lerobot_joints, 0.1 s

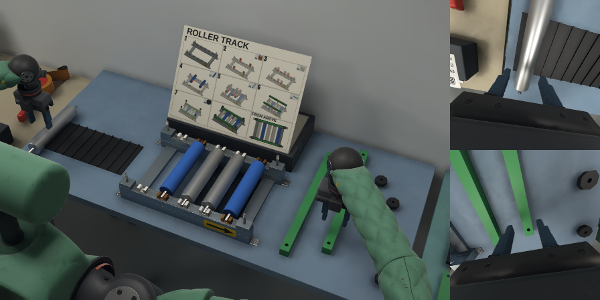R joints 114 78 -116 115 -87 85 -146, 645 -502 87, 0 0 -100, 3 -100 0, 46. L joints 98 79 -98 119 -89 89 -140, 625 477 88, 0 0 -100, 0 -100 0, 57. Torso joints 590. Base. Camera -390 -682 1322, 65 32 -69, 43 -90 -1
{"right_j1.pos": 114.2, "right_j2.pos": 77.6, "right_j3.pos": -116.3, "right_j4.pos": 114.8, "right_j5.pos": -86.9, "right_j6.pos": 85.3, "right_j7.pos": -145.9, "right_grip.pos": 42, "left_j1.pos": 98.3, "left_j2.pos": 79.1, "left_j3.pos": -98.0, "left_j4.pos": 118.6, "left_j5.pos": -88.8, "left_j6.pos": 89.0, "left_j7.pos": -140.3, "left_grip.pos": 52, "t1.pos": 590.0, "forward.pos": 0.0, "left.pos": 0.0, "turn_left.pos": 0.0}

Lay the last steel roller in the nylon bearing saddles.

{"right_j1.pos": 114.2, "right_j2.pos": 77.6, "right_j3.pos": -116.3, "right_j4.pos": 114.8, "right_j5.pos": -86.9, "right_j6.pos": 85.3, "right_j7.pos": -145.9, "right_grip.pos": 42, "left_j1.pos": 98.0, "left_j2.pos": 78.4, "left_j3.pos": -98.0, "left_j4.pos": 117.8, "left_j5.pos": -89.0, "left_j6.pos": 88.6, "left_j7.pos": -140.5, "left_grip.pos": 52, "t1.pos": 589.9, "forward.pos": 0.0, "left.pos": 0.0, "turn_left.pos": 0.0}
